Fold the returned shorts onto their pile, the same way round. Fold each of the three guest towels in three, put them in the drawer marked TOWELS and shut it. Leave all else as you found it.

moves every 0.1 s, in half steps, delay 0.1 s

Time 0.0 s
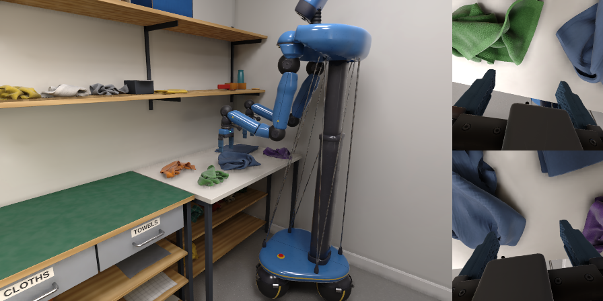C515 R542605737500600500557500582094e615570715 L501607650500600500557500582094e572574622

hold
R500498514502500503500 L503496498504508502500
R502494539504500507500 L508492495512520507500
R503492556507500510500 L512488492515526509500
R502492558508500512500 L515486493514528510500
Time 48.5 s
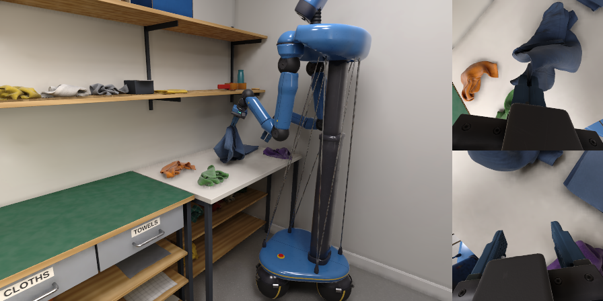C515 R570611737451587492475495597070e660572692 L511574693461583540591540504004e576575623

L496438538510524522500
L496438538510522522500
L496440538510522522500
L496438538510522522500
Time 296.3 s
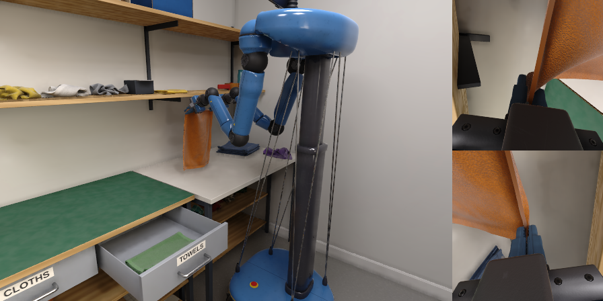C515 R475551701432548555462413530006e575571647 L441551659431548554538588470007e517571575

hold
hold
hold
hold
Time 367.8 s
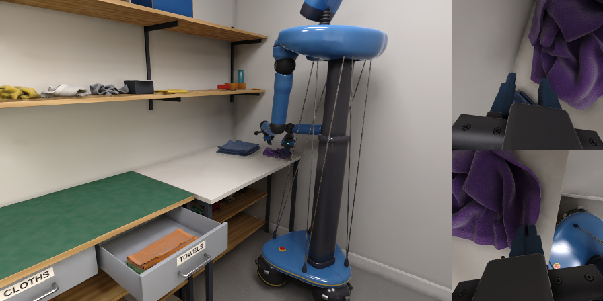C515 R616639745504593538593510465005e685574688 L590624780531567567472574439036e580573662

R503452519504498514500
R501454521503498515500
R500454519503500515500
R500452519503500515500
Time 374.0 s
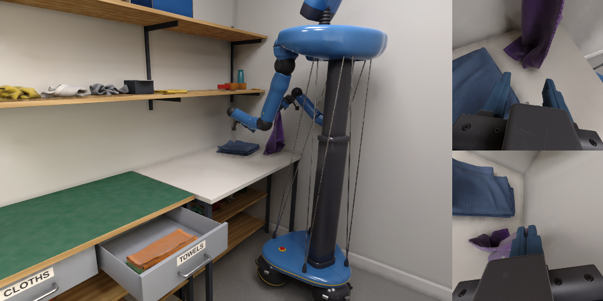C515 R597558768459556572538439570004e674575693 L550595753567563540538516409050e561569668

R492480510519484481500 L488496493494498494500
R493480512520486482500 L488494493494498494500
R493480512520486482500 L487496492496498493500
R494478513519488481500 L490498492496498493500
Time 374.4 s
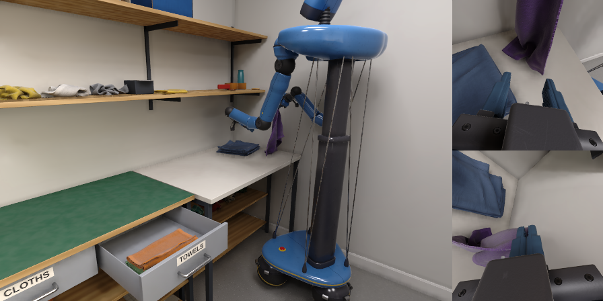C515 R596553771458551575520425563004e672575695 L547594751569561538540511409050e559568669

R495474515520490482500 L493498493494498494500
R495474515520490482500 L491498494495498496500
R495474515520492482500 L491500494497498495500
R496474517518492484500 L491500494497498495500
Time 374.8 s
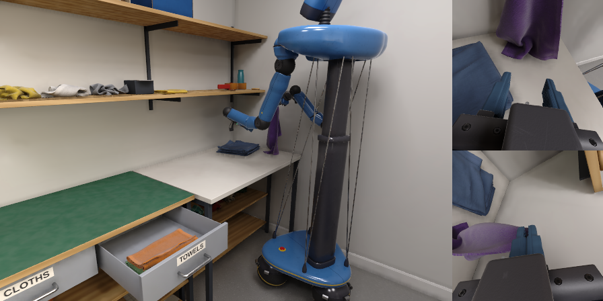C515 R594548774459546579503415552005e669574696 L545594750571560537542505410050e557567669

R496474517518492484500 L492498495497498495500
R495474515520490482500 L492500495497498495500
R495476515519492485500 L493500493495498496500
R497486509512496492500
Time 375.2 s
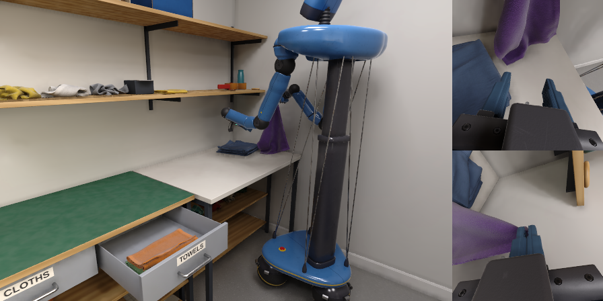C515 R593542777459540582488409539005e667574698 L543594749573558537544501410050e556567670

R499494503505498497500
L500500500
hold
hold
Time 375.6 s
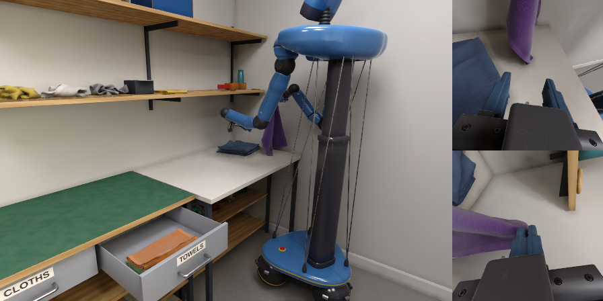C515 R593540779459537583484407533005e666574699 L543594748573558536544500410050e555567670

hold
hold
hold
hold
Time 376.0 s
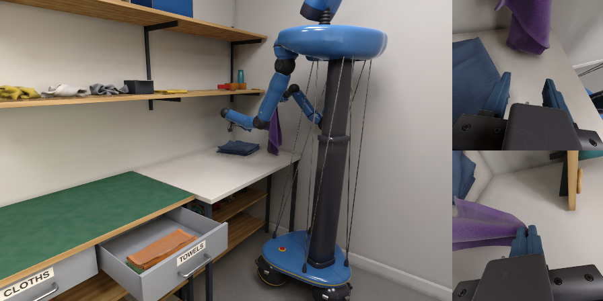C515 R593540779459537583484407533005e666574699 L543594748573558536544500410050e555567670

hold
hold
hold
hold
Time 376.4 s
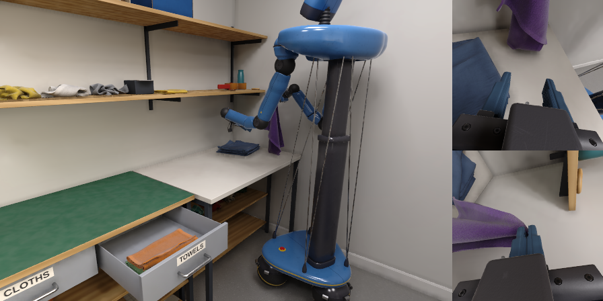C515 R593540779459537583484407533005e666574699 L543594748573558536544500410050e555567670

hold
hold
hold
hold
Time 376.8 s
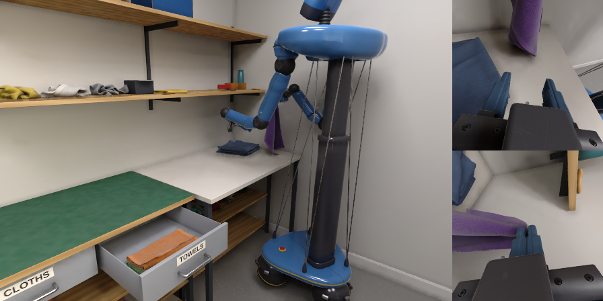C515 R593540779459537583484407533005e666574699 L543594748573558536544500410050e555567670

hold
hold
hold
hold
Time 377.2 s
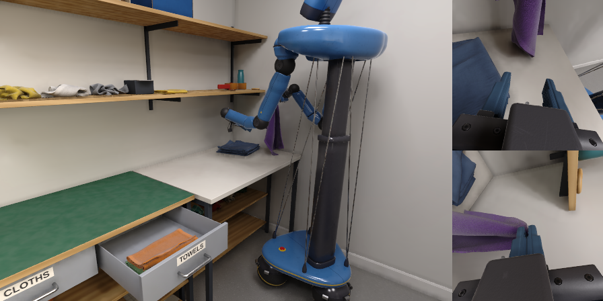C515 R593540779459537583484407533005e666574699 L543594748573558536544500410050e555567670

hold
hold
hold
hold
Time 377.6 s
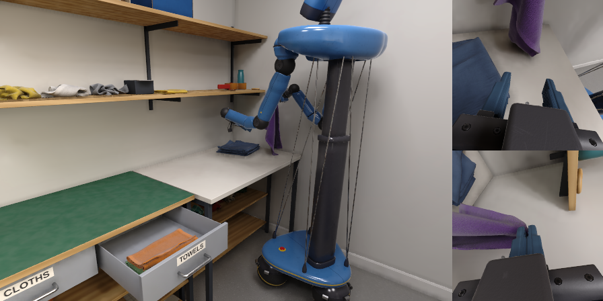C515 R593540779459537583484407533005e666574699 L543594748573558536544500410050e555567670

hold
hold
hold
hold
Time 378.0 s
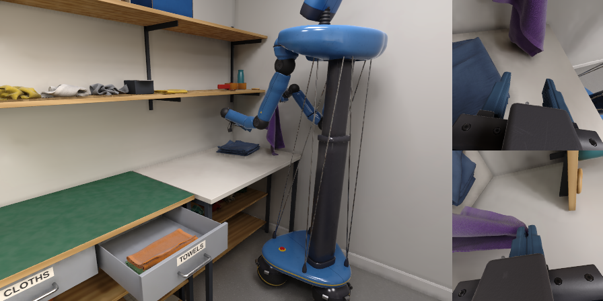C515 R593540779459537583484407533005e666574699 L543594748573558536544500410050e555567670

hold
hold
hold
B498504502
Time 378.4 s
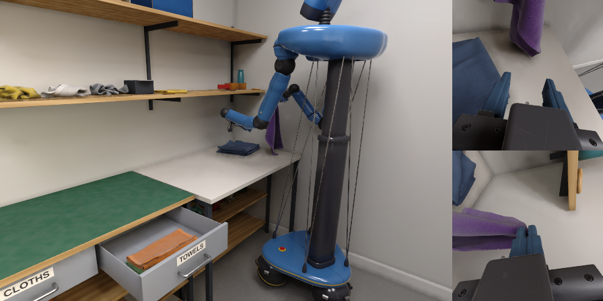C515 R593540779459537583484407533005e666574699 L543594748573558536544500410050e555567670

B495511507
B492520512
B488528517
B485534520
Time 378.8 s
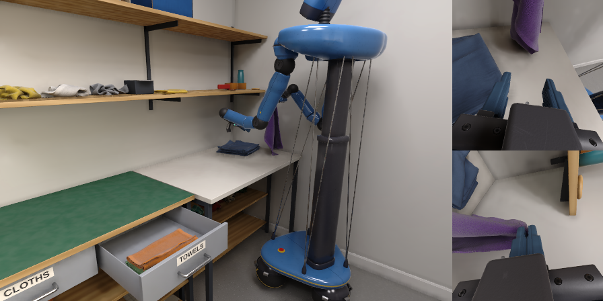C515 R588541775457537582483407533005e662574695 L539594743572558537546499411050e552567664

B483538523
B482541524
B482541525
B483539524
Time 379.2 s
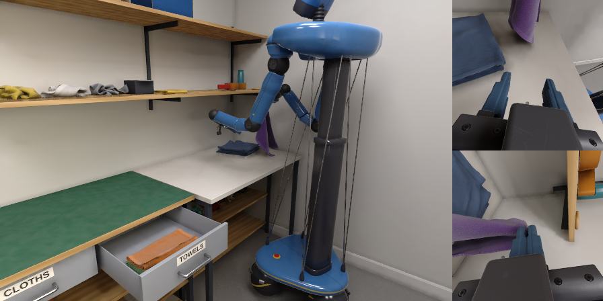C515 R567540756452537579481407532005e647574683 L520594721570558542552500415050e539567644

B484536522
B486532519
B488526516
B492518512
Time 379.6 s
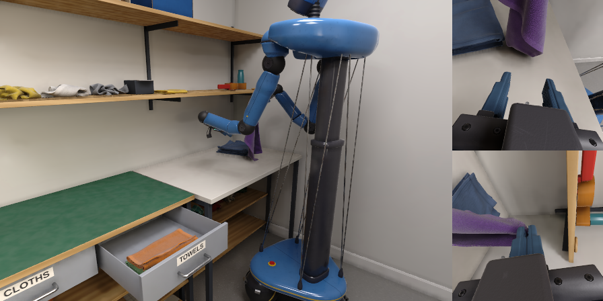C515 R549540737446537576479407530004e634574669 L504594698567557547558500418050e529567623

B496510506
B499505504
B501510510
B501521521
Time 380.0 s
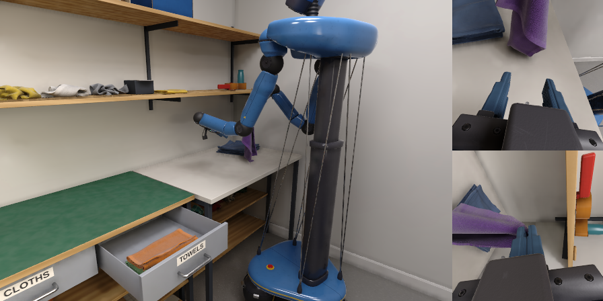C515 R542540729444537575478407530004e629574664 L499594690566557549560500420050e525567616

B501534532
B500543540
B500549546
B500550547
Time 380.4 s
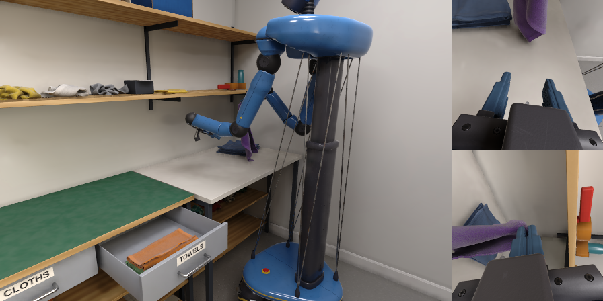C515 R523541717438537569476407528005e614574658 L482594674561558554567500426050e515567601

R503498498 B500548546
B500542541
B500533533
B500522523
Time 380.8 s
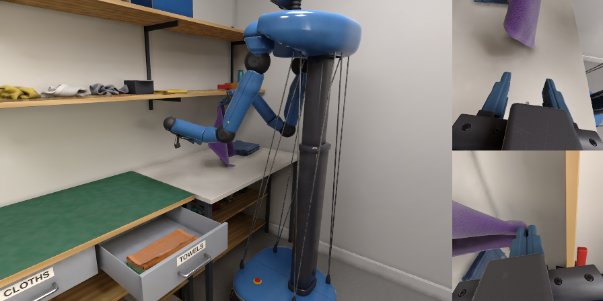C515 R490540688429537560471407524004e590574645 L456594640553557563577500436050e500567574

B500511512
hold
hold
hold
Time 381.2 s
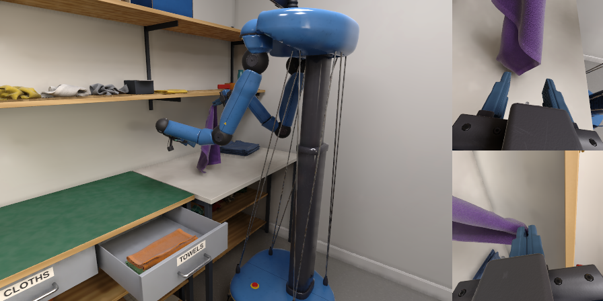C515 R482540678426537557470407522004e583574640 L450594628550557565580500439050e497567565

hold
hold
hold
hold
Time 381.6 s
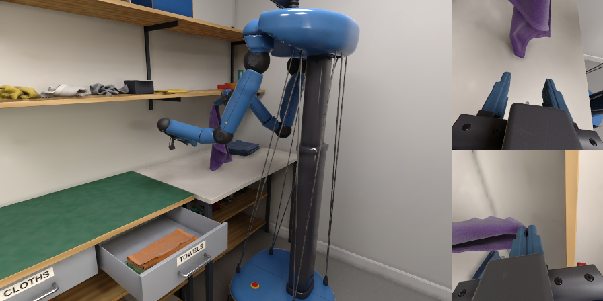C515 R483540680426537556471407523004e584574640 L452594630550558565579500439050e497567565

hold
hold
hold
hold
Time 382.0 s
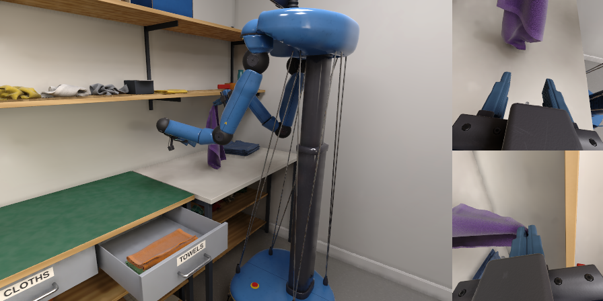C515 R482540679426537556471407523004e584574640 L451594630550558565579500439050e497567565

hold
hold
hold
hold
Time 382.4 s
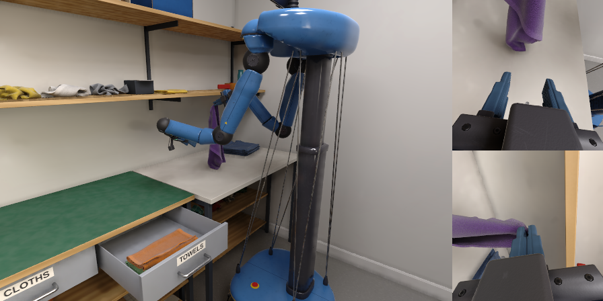C515 R482540679426537556471407523004e584574640 L451594630550558565579500439050e497567565

hold
hold
hold
hold
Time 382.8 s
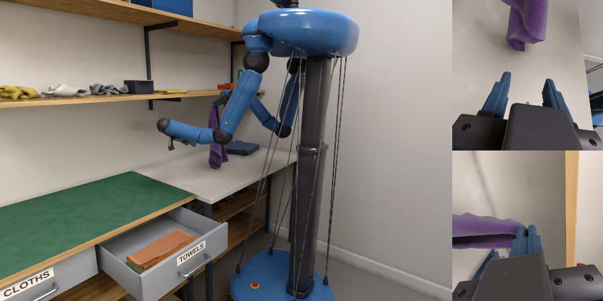C515 R483540680426537556471407523004e584574640 L451594630550558565579500439050e497567565

hold
hold
hold
hold
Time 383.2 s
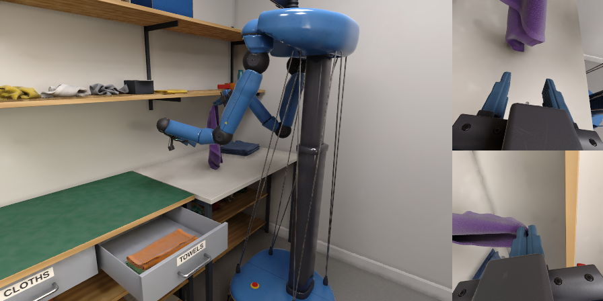C515 R482540679426537556471407523004e584574640 L451594630550558565579500439050e497567565

hold
hold
hold
hold
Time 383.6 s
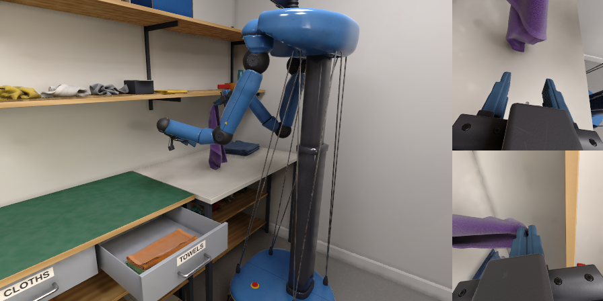C515 R483540680426537556471407523004e584574640 L451594630550558565579500439050e497567565

hold
hold
hold
hold
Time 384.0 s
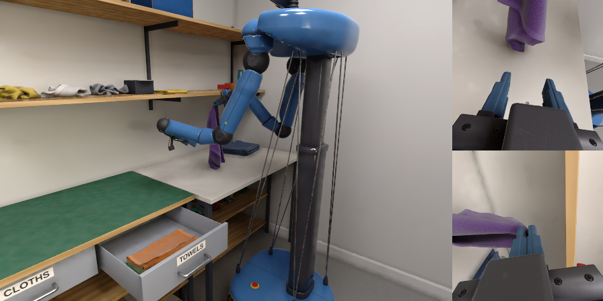C515 R482540680426537556471407523004e584574640 L451594630550558565579500439050e497567565

hold
hold
hold
hold
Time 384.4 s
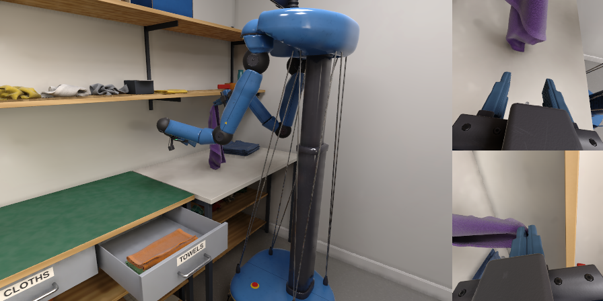C515 R482540680426537556471407523004e584574640 L451594630550558565579500439050e497567565

hold
hold
hold
hold
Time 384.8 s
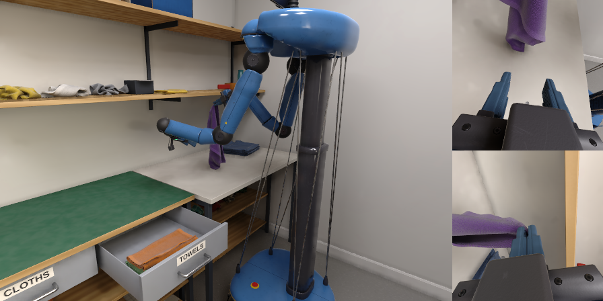C515 R482540680426537556471407523004e584574640 L451594630550558565579500439050e497567565

hold
hold
hold
hold
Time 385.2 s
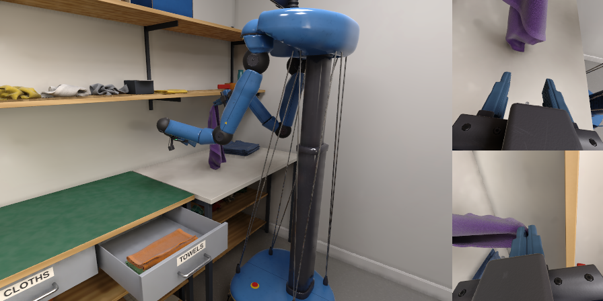C515 R482540680426537556471407523004e584574640 L451594630550558565579500439050e497567565

hold
hold
hold
hold
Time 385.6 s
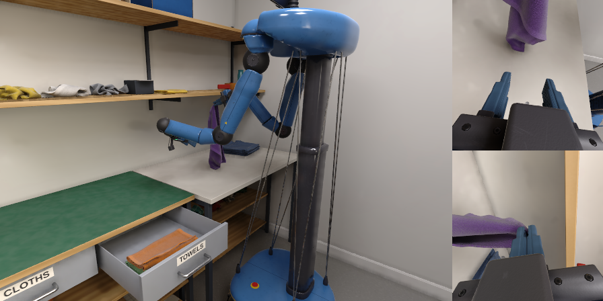C515 R482540680426537556471407523004e584574640 L451594630550558565579500439050e497567565

hold
hold
hold
hold
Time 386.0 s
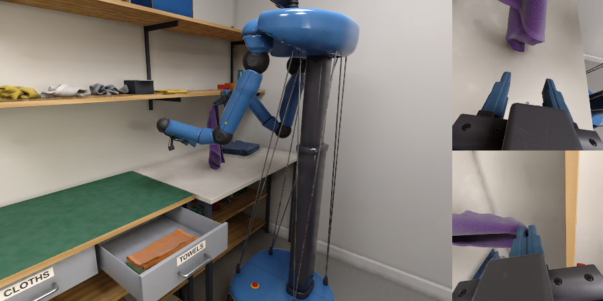C515 R482540680426537556471407523004e584574640 L451594630550558565579500439050e497567565

hold
hold
hold
hold
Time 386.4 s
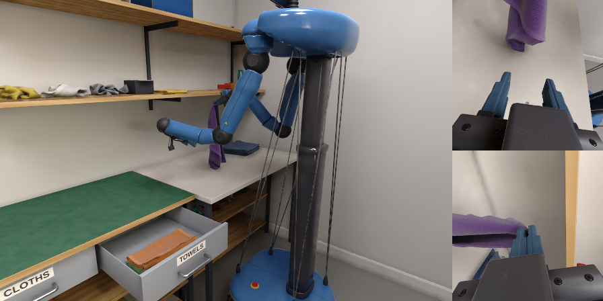C515 R482540680426537556471407523004e584574640 L451594630550558565579500439050e497567565

hold
hold
hold
hold
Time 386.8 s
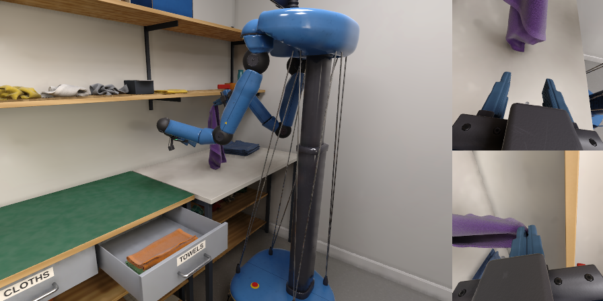C515 R482540680426537556471407523004e584574640 L451594630550558565579500439050e497567565

hold
hold
hold
hold
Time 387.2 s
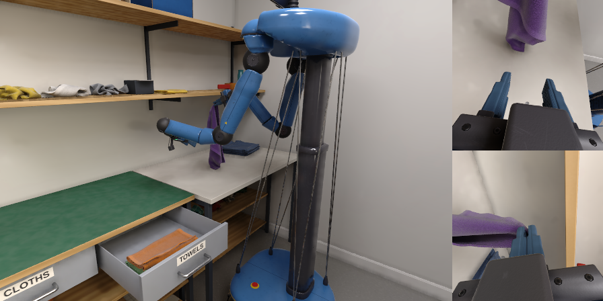C515 R482540680426537556471407523004e584574640 L451594630550558565579500439050e497567565

hold
hold
hold
hold
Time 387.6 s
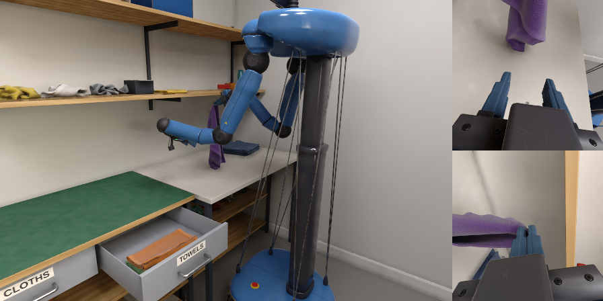C515 R482540680426537556471407523004e584574640 L451594630550558565579500439050e497567565

hold
hold
R502496496500488500500 L504496502502502499500
R505494492500476500500 L505494504505502497500
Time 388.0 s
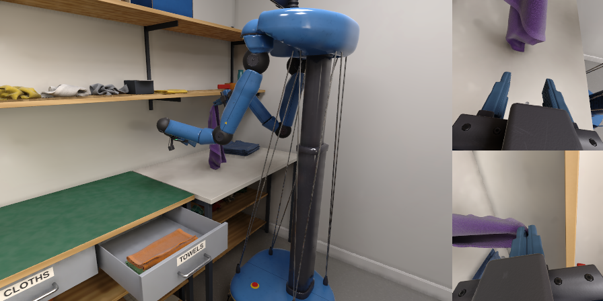C515 R482540680426537556471407523004e584574640 L451594630550558565579500439050e497567565

R508492490500474500500 L506494506505502497500
R508492490500474500500 L508494505504502495500
R508494490500472500500 L508494505504504495500
R507492488500472500500 L506494506505504497500
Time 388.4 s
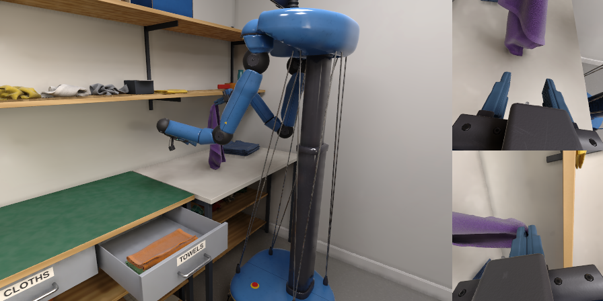C515 R484539678417537542467407517004e587574641 L452593631553554566578499438050e497566565

R505492490500474500500 L506492506507502496500
R506494491500474500500 L508492505506502494500
R508494490500474500500 L508494505504502495500
R508492490500474500500 L506494506505502497500
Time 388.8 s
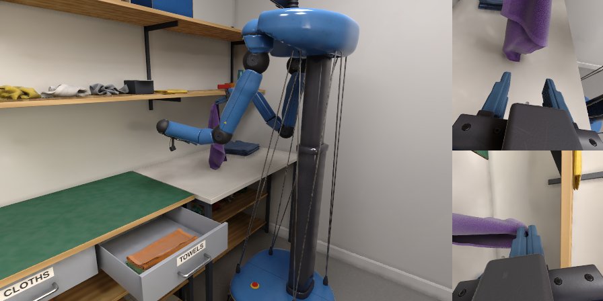C515 R485538675410537523464407510004e589574642 L454591632556549567577499436050e496566566

R505492490500472500500 L506494506505504497500
R505492490500472500500 L508494505505504497500
R506494491500474500500 L508494505505502497500
R508496490500474500500 L507494503504502495500
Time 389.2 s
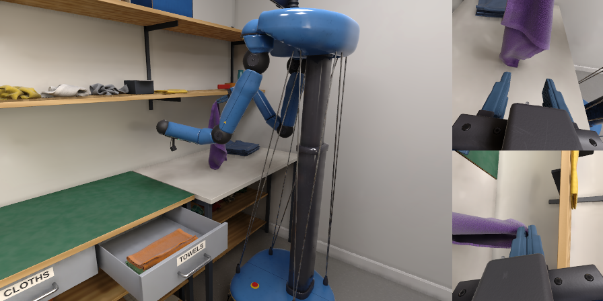C515 R487536673407537504463407502004e587574644 L455590633559545567575500434050e496566566

R507496488500474500500 L508492505506504494500
R505494490500474500500 L506494506507504496500
R506496491499474498500 L506494506505502497500
R508496490500474500500 L506494506504502495500
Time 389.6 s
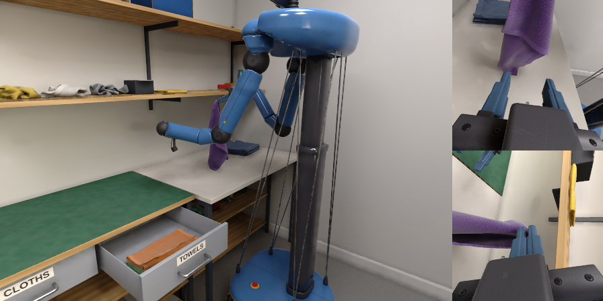C515 R488535671408537486463407494004e585573648 L457589634562540567574500433050e495566566

R508498490500472500500 L508494505504502495500
R506498491500472500500 L508494505505502497500
R506500491500474500500 L508494505505504497500
R507500488500474500500 L506494506505504497500
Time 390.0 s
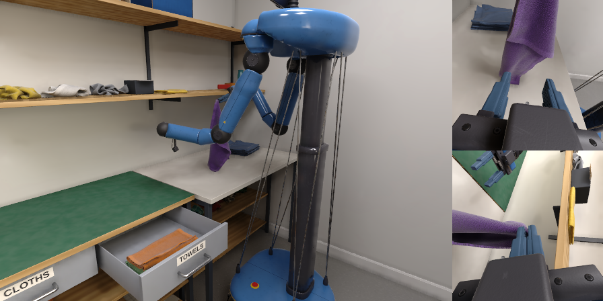C515 R489535669413537467465407487004e581572653 L458587635564536568573500431050e495566567

R507500488500474500500 L505492504504502495500
R506498491500476500500 L505492504504502495500
R504498495500484500500 L504496502
hold
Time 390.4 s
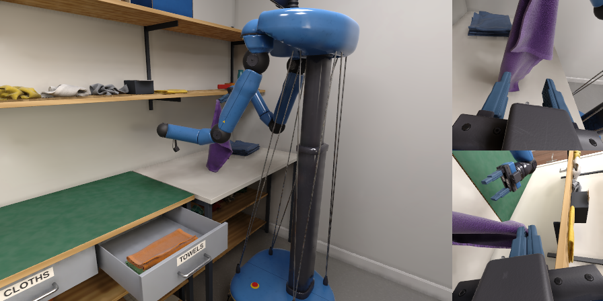C515 R491535667421537451468407480004e578570657 L459586636567532567571499430050e495565568

hold
hold
hold
hold
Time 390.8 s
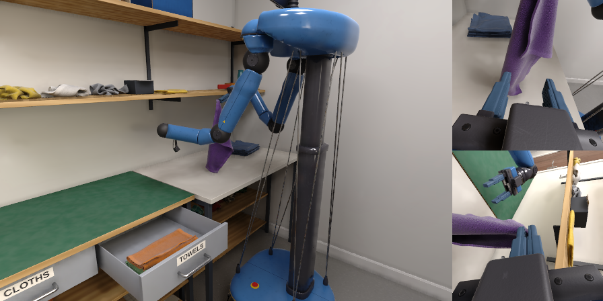C515 R491535667423537449469407479004e577570658 L460586637567531567571500429050e495565568

R499500498
hold
hold
hold
